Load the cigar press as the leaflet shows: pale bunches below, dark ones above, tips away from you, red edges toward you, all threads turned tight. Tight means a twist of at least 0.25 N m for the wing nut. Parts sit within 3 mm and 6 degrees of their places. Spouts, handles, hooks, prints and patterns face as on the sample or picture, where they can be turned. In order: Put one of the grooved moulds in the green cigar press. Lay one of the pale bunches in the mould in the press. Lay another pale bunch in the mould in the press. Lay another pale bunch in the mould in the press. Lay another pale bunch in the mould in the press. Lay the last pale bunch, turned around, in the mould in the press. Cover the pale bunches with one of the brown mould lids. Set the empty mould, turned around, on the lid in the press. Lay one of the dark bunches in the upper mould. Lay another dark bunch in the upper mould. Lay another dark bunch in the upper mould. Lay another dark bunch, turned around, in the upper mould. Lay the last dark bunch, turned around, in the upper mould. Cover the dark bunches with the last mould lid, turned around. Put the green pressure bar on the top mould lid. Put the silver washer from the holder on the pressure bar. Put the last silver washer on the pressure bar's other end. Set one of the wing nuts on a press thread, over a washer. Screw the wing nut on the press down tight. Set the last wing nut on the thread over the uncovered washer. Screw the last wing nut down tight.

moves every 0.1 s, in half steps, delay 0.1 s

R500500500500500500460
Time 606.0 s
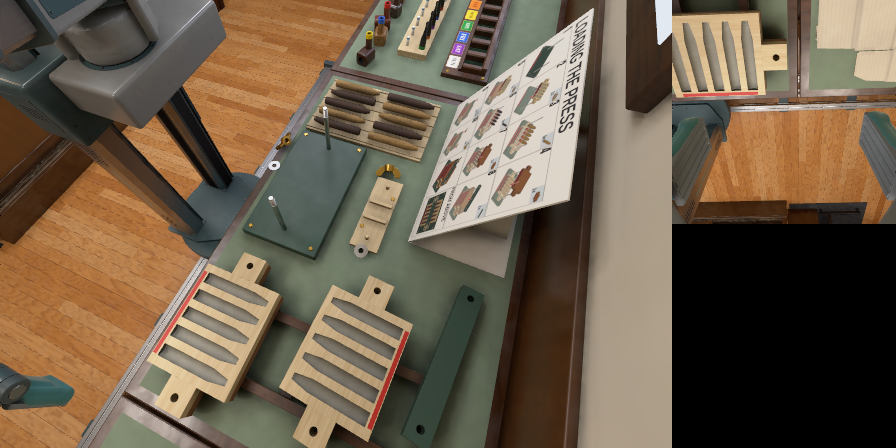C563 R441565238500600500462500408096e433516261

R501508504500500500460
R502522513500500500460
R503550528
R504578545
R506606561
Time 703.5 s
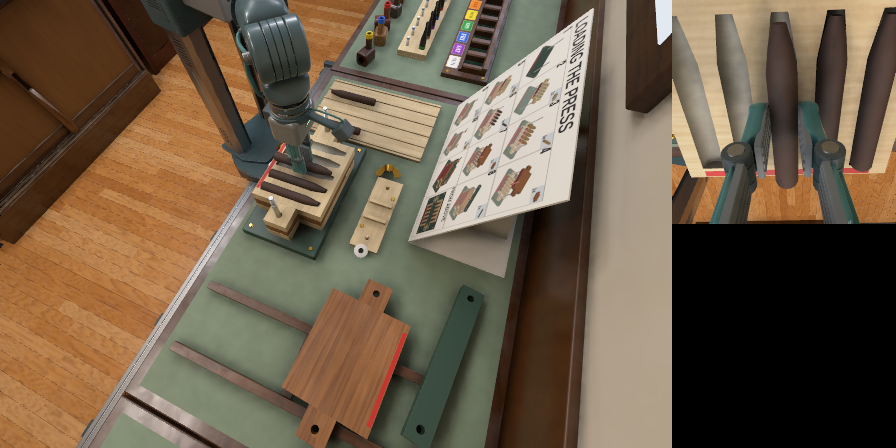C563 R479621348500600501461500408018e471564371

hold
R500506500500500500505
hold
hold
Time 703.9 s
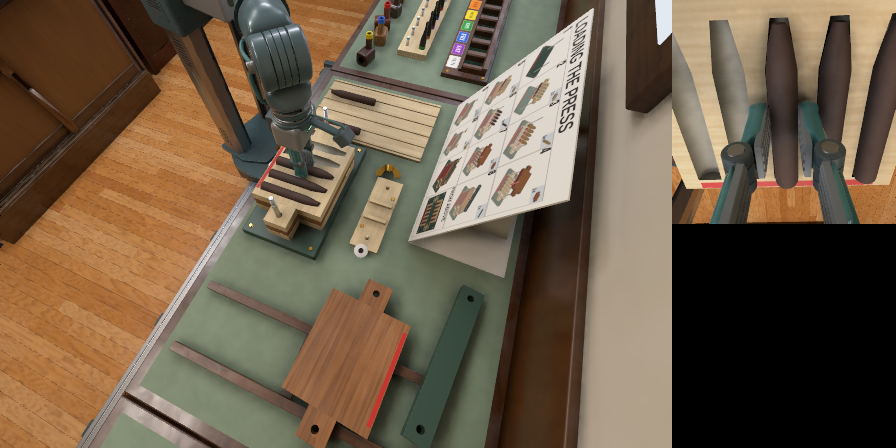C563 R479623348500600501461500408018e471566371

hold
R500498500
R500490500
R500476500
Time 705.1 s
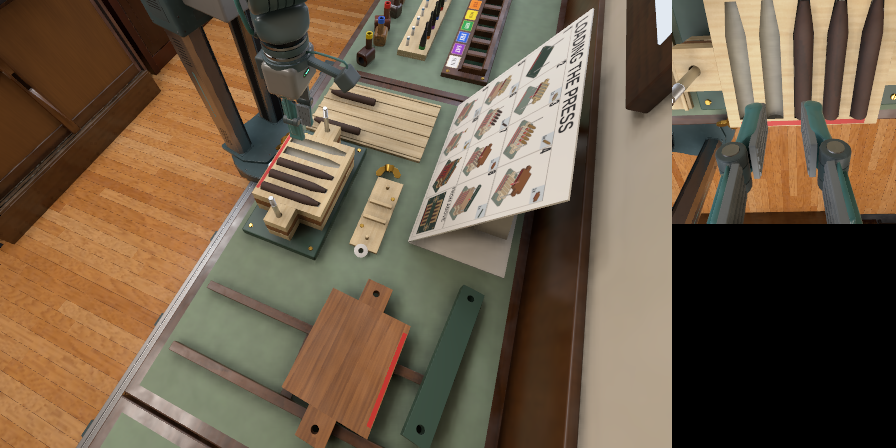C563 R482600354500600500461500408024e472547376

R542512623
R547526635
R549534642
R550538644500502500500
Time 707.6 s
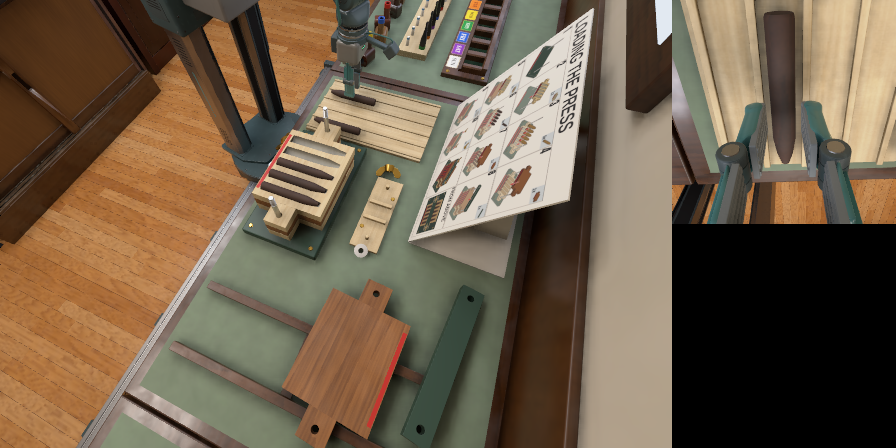C563 R505636419500600500461500408023e488576436

R502530501
hold
R500508500498502499493
hold
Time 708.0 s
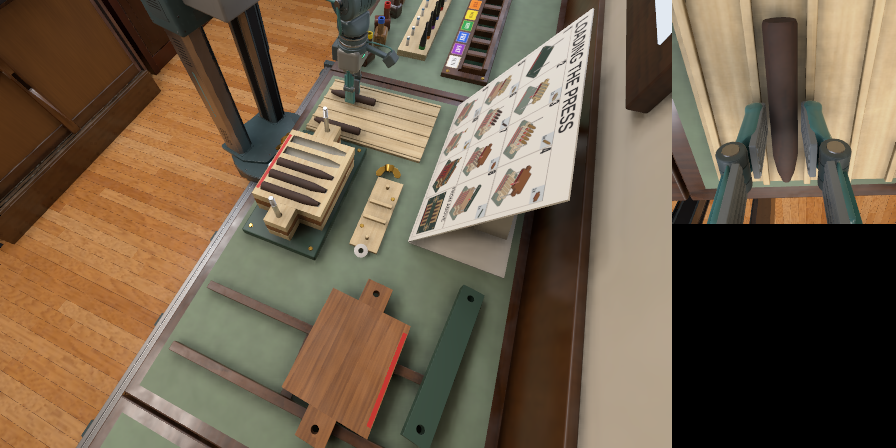C563 R506640419500600500461500408024e488579436

hold
R500500500500500500500
hold
R500490500500502500500
R500474500500508500500
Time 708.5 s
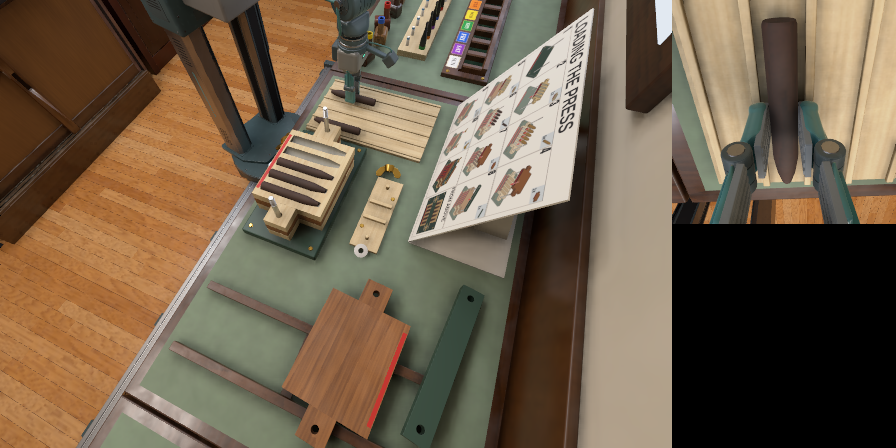C563 R505640419500600500460500408018e488580437

R501442498500528500500
R499410496500552500500
R493384483500584500500
R488372467500608500500
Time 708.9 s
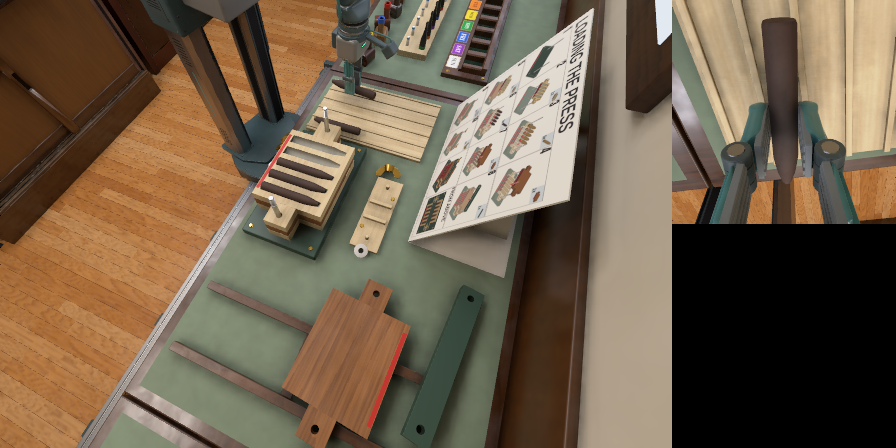C563 R506631418500600500446500416018e488574436

R477382440500622500500
R469398414500628500500
R460418390500628500500
R453430371500630500500
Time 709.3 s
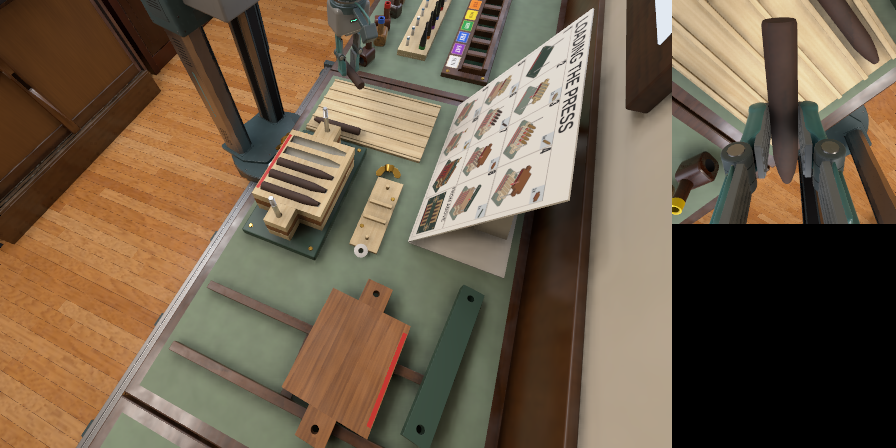C563 R502613409500600500407500464018e486559430

R447440357500630500500
R445444350500630500500
R444448347500630500500
R445452350500630500500
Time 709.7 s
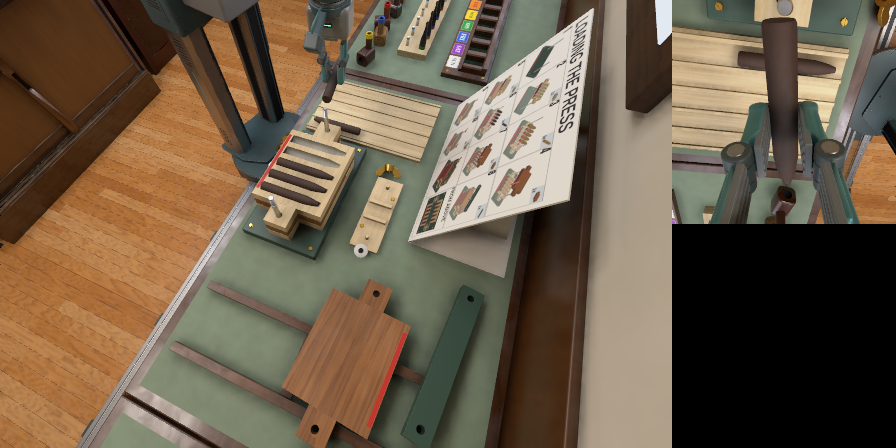C563 R494604388500600500405500533018e482551411

R449464358500630500500
R454480370499630502500
R460512390499630502500
R469544414499630502500
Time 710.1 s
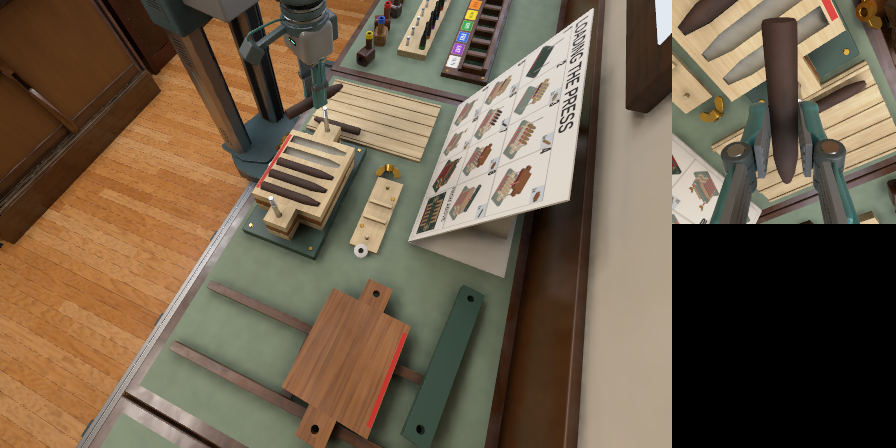C563 R486598366501600501448500586018e476545390

R479580441498628499500
R487602462498622499500
R493600481498600499500
R497582491500576500500
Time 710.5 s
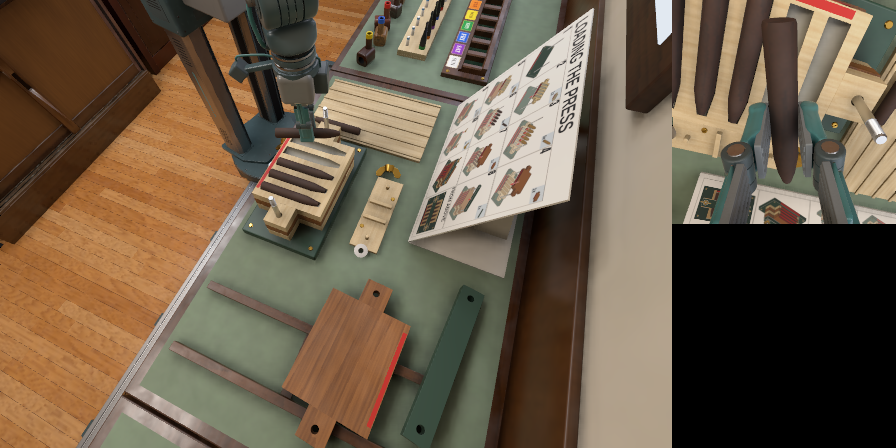C563 R483610356501600500513500599018e473553380

R497552497500546500500
hold
hold
hold
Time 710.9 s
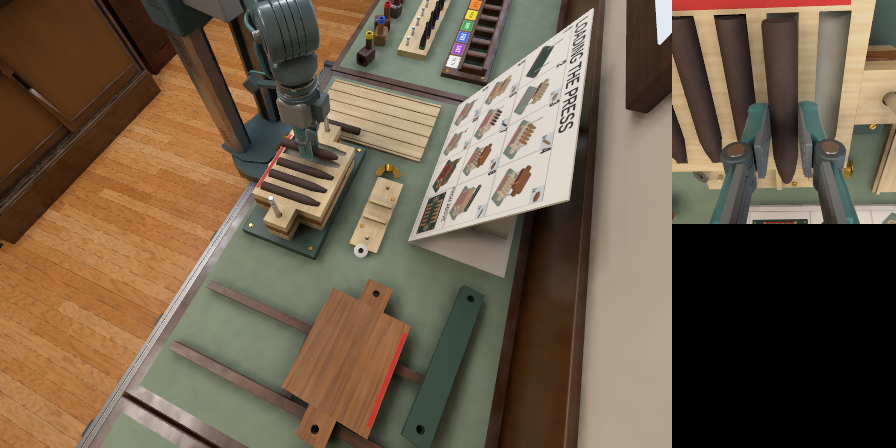C563 R482618356501600500538500592018e473562379

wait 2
R502504501
R502510501
R502520501
R502526501499500502500
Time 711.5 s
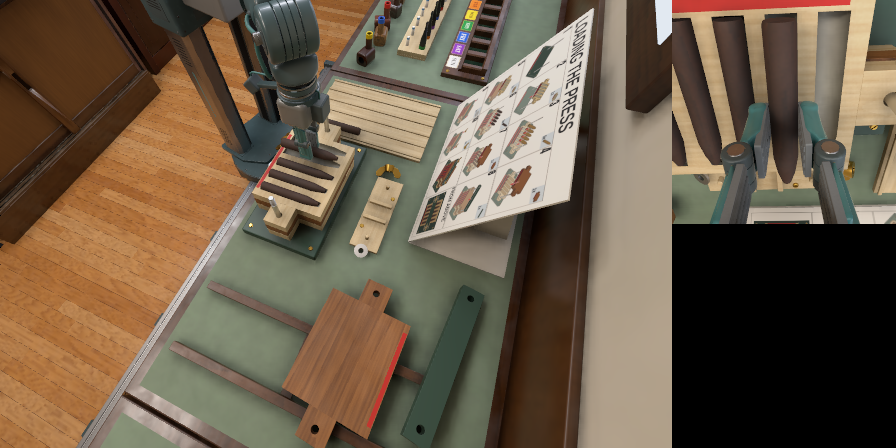C563 R482619356501600500539500592018e473563379

R502524501
R502520501
R500512500
R500508500500500500505
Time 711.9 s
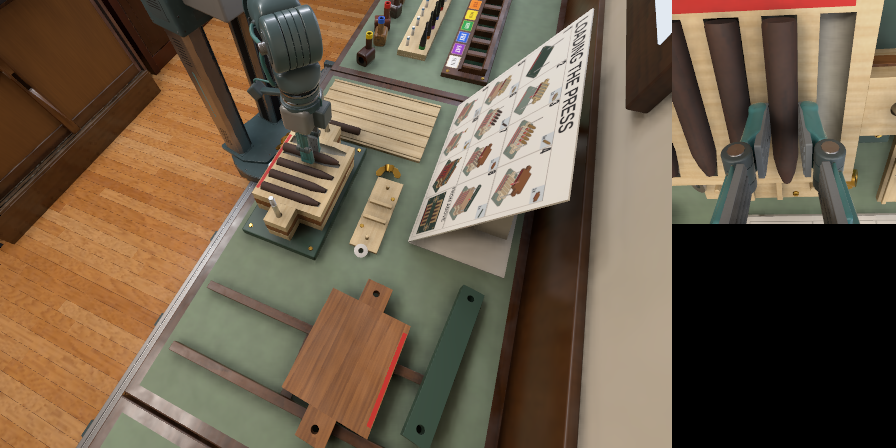C563 R483623356500600500539500592018e473566379

hold
hold
hold
R500498500
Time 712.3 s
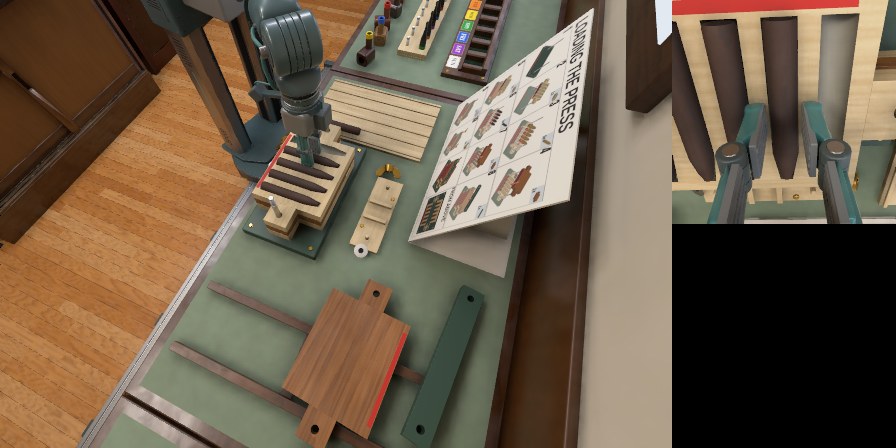C563 R483624356500600500539500592023e473567379

R500488500
R500472500
R501440503
R503412509
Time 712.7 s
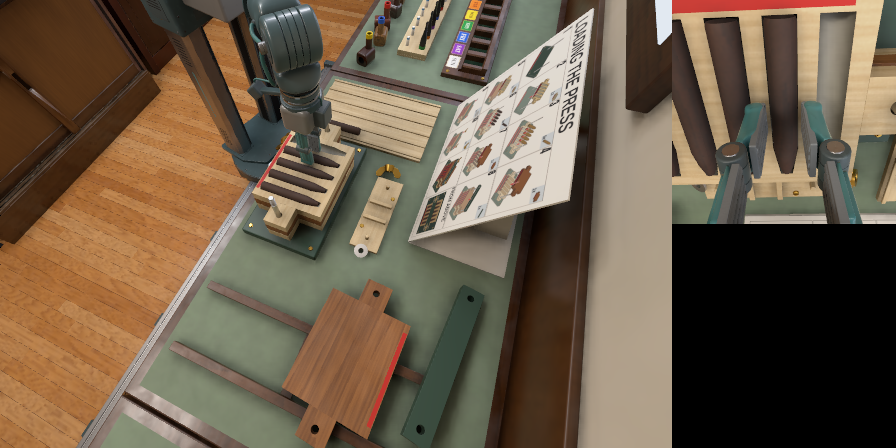C563 R483621356500600500539500592023e473565379

R508396528
R516396549
R525418579
R532446603
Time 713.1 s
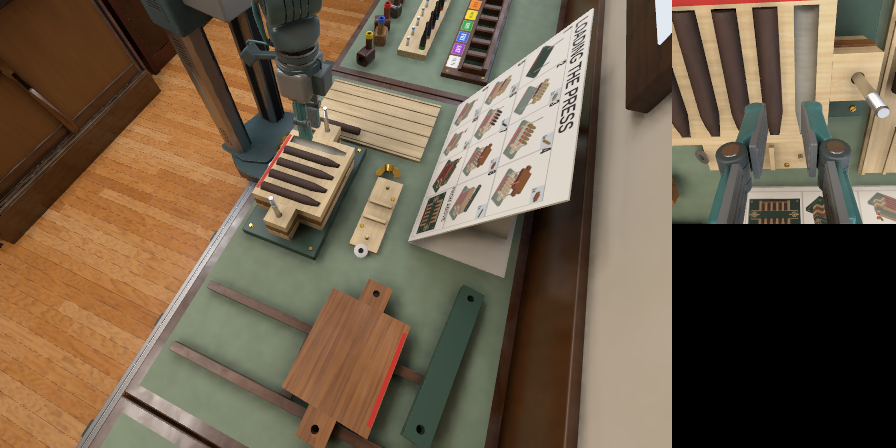C563 R484606360500600499539501592023e474553382

R538476624
R539500632
R537524626
R533548612502502501500
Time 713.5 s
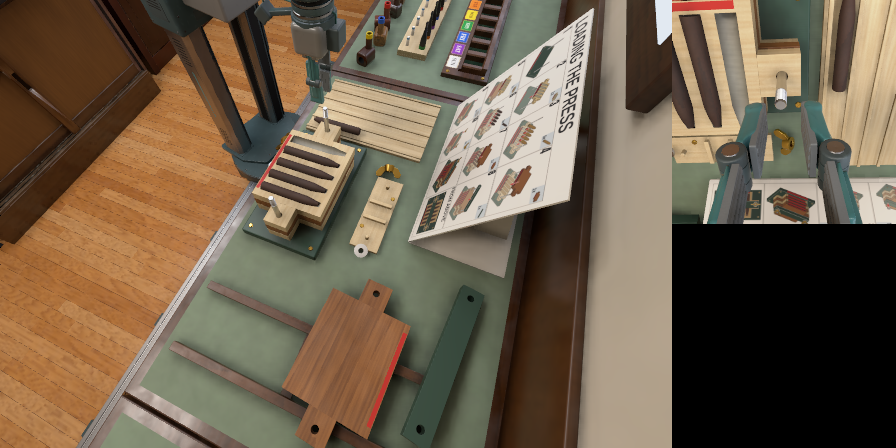C563 R490602379500600499539501592023e478548398

R527576586
R520602563
R511622537
R506632521
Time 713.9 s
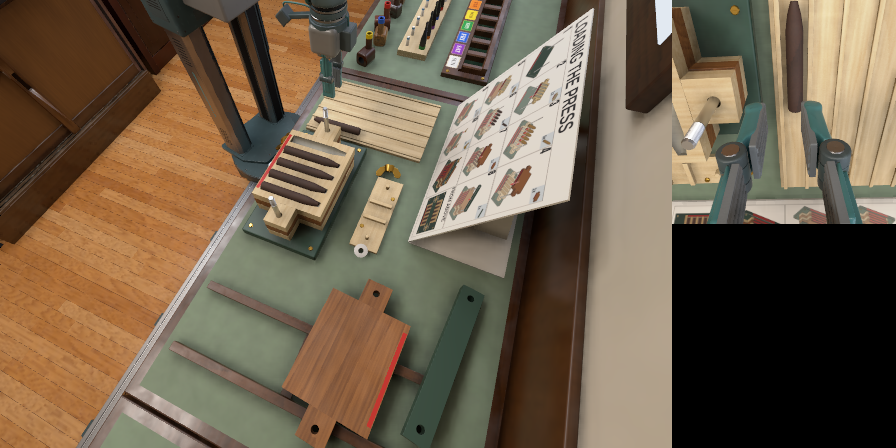C563 R494614392499600500540500592023e481557412

R501616509
R501590504
R499554502
R500528500
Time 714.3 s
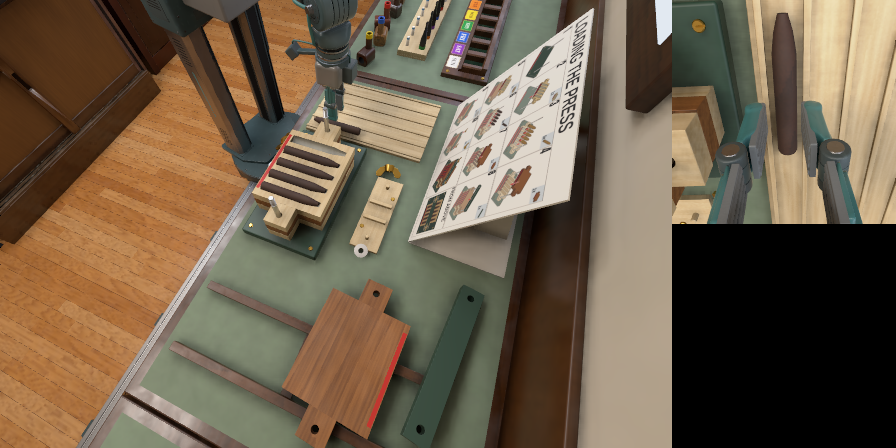C563 R495631394499600500540500592023e481572414

hold
hold
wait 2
R502506501
R501514503
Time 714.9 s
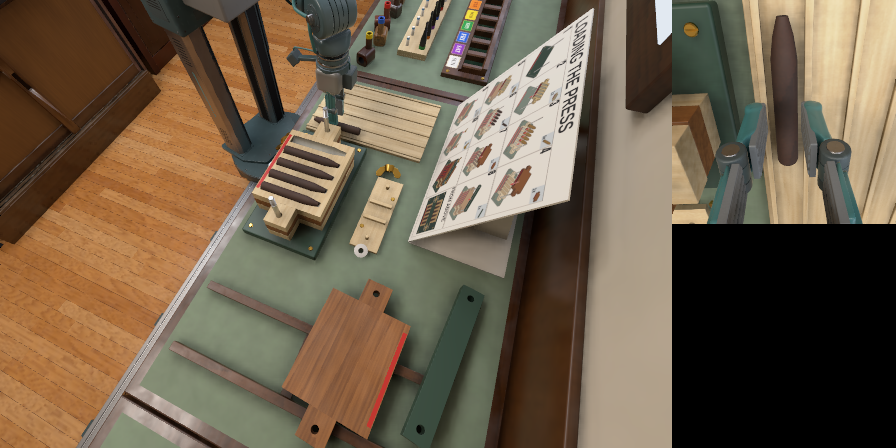C563 R495634394499600500540500592023e481575414

R501526503
R502534501
R502534501
R502528501
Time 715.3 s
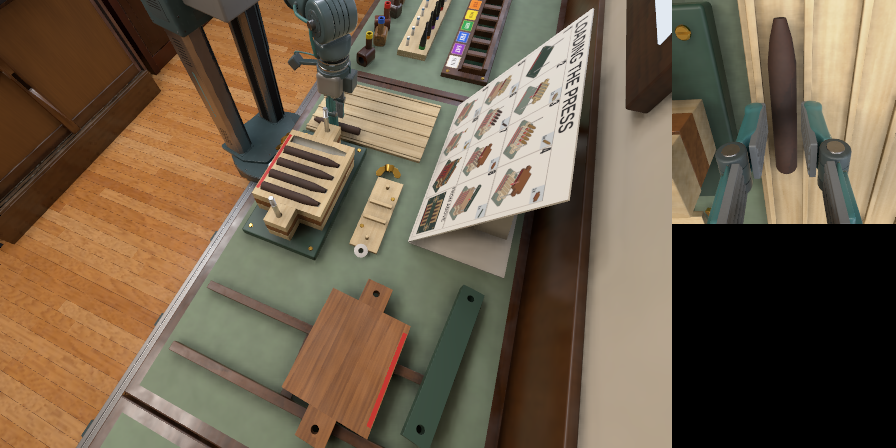C563 R495637394499600500540500592023e481577414

hold
R500508500499500497493
hold
hold
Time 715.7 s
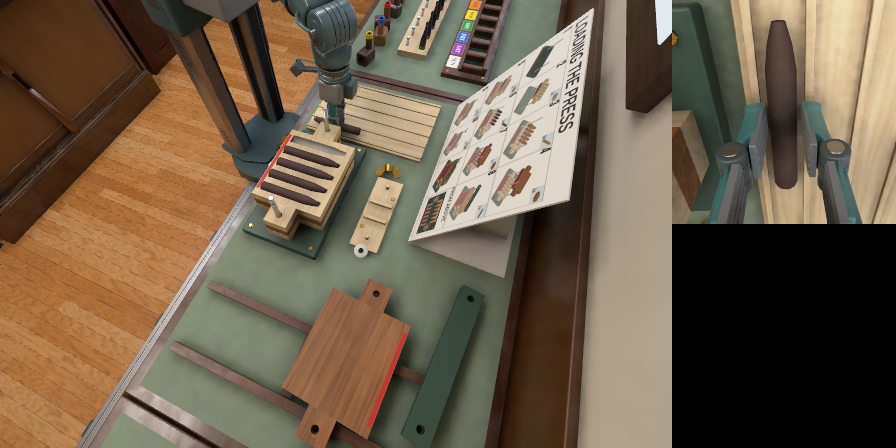C563 R495640394500600500540500592023e482580415

R500500500500500500500
hold
R500490500500498500500
R500476500500490500500
R500444500500470500500
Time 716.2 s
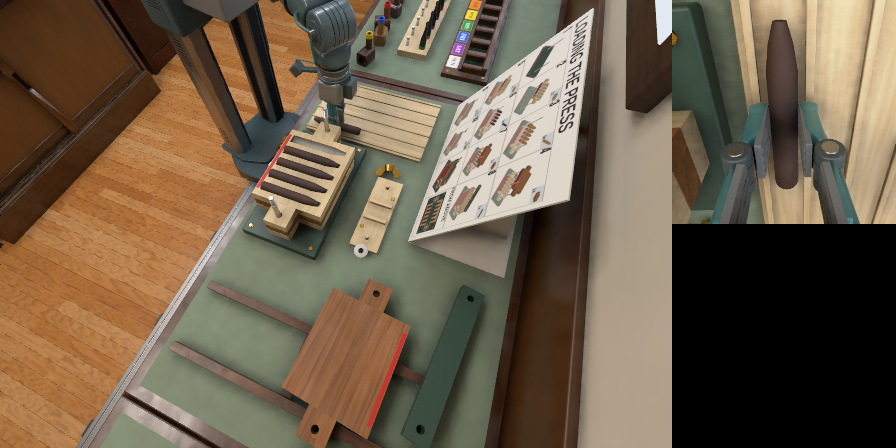C563 R495640394500600500540500592018e481580415

R500412500500442500500
R500380500500410500500
R498358499500382500500
R497348497500364500500
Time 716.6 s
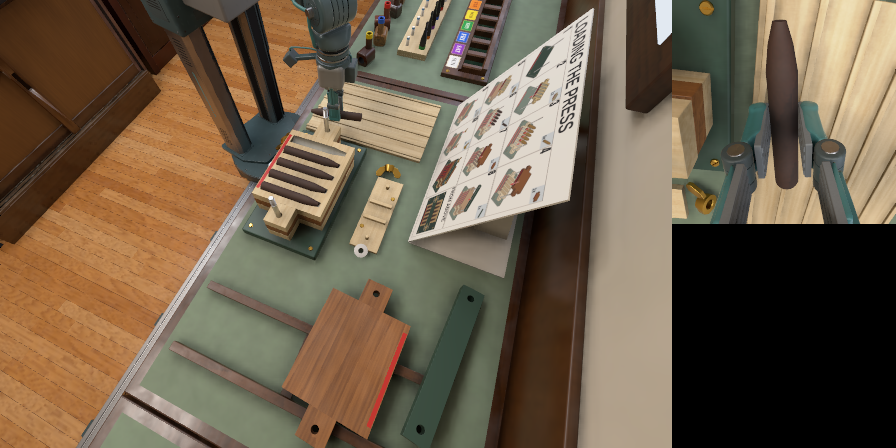C563 R495629394500600500516500599018e481571415

R495348490500356500500
R492362474500352500500
R488382454499352502500
R479410428499350502500
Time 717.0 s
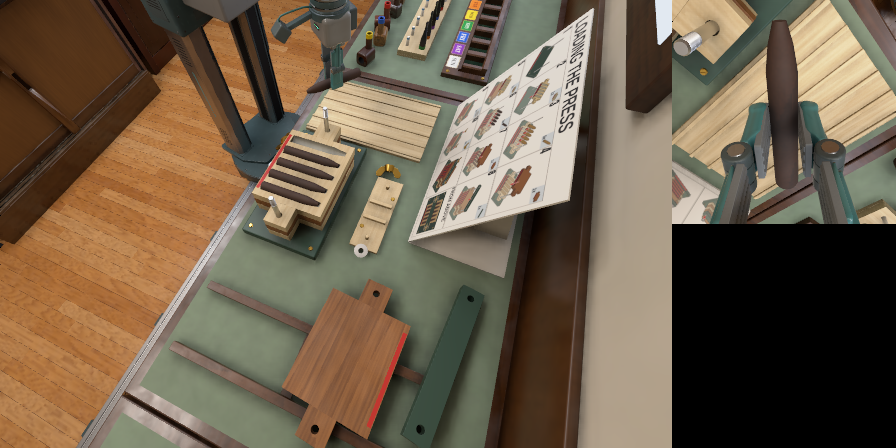C563 R495606393501600500446501584018e481552414

R472440405499348502500
R467474388502348501500
R466508384502348501500
R469544395500350500500
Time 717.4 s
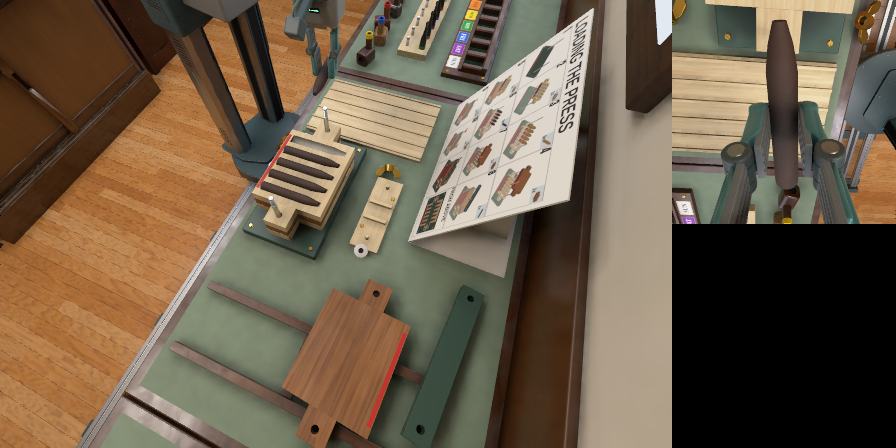C563 R491594380500600500402500519018e479542402

R475574416498350499500
R482598444498354499500
R488612465497362501500
R495604482497388501500
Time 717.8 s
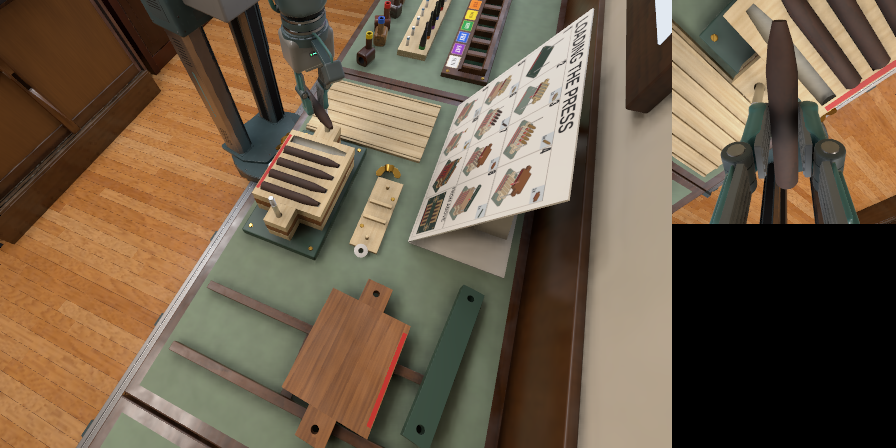C563 R486603366501600500418501443018e476549388

R499584491499416502500
R499552497500448500500
hold
hold
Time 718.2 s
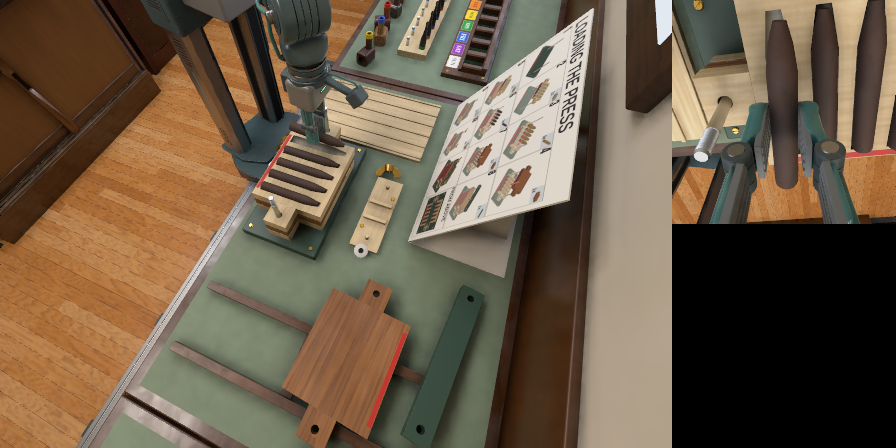C563 R486617363500600500457500410018e475561386

hold
hold
hold
R500504500
R500510500
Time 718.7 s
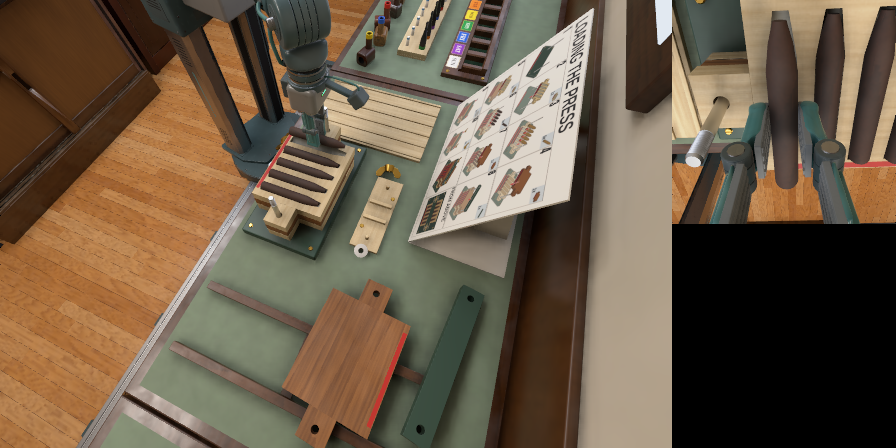C563 R486619363500600500461500408018e475562386

R500520500
R500524500
R500524500
R501520498
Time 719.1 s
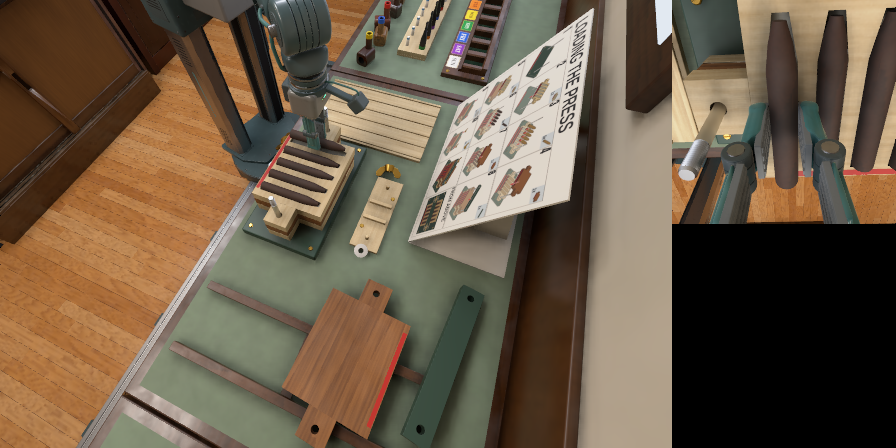C563 R486621363500600500461500408018e475564386

hold
R500508500500500500505
hold
hold
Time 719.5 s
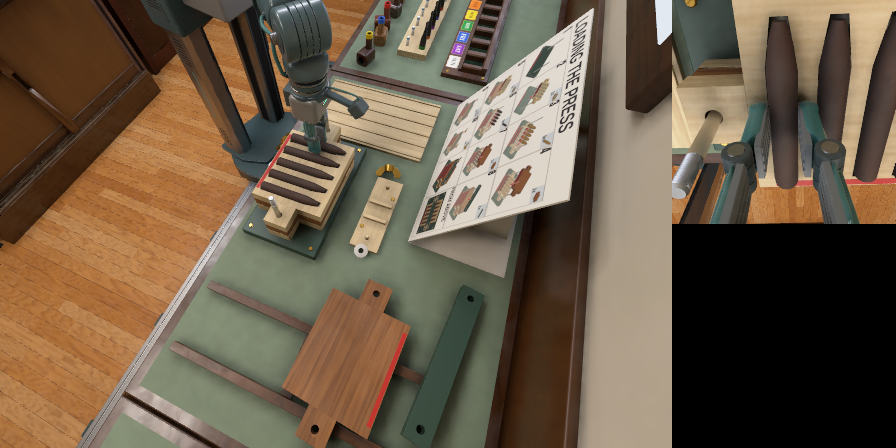C563 R486624363500600500461500408019e475566386

R500500500
R500498500
R501488498500504500500
R501474496500510500500
R506458481500526500500
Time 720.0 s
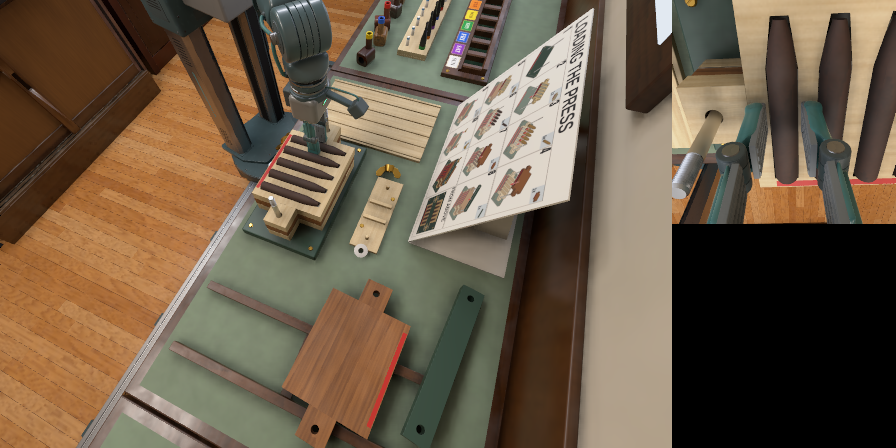C563 R486623363500600500461500408023e475566386

R513448460500544500500
R525458430500560500500
R536476402500572500500
R543502379500578500500
